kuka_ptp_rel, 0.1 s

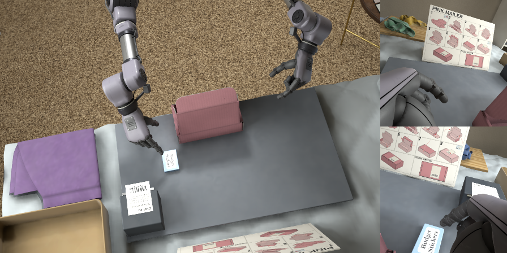R joints 8 19 82 38 -53 9, 533 -341 799, 4 41 -91, 99 -16 -3, 63, tips 15 -8 124, 25 97 127, 5 44 74, -11 40 66, -27 38 59. L joints -2 -5 100 38 -60 11, 478 85 842, -2 -76 -64, -100 -3 7, 50, tips 15 -2 124, 24 -91 126, 5 -43 75, -11 -40 66, -27 -38 60. Torso joints 595. Base. Camera 1310 -291 2216, -49 4 -87, 24 97 -9

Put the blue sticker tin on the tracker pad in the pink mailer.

R: PTP_REL {A1 2.70, A2 -1.21, A3 -3.97, A4 -0.54, A5 0.91, A6 -1.34}
R: GRIP(63.2)
L: PTP_REL {A1 -0.08, A2 -0.04, A3 0.05, A4 -0.02, A5 0.00, A6 -0.01}
L: GRIP(50.2)
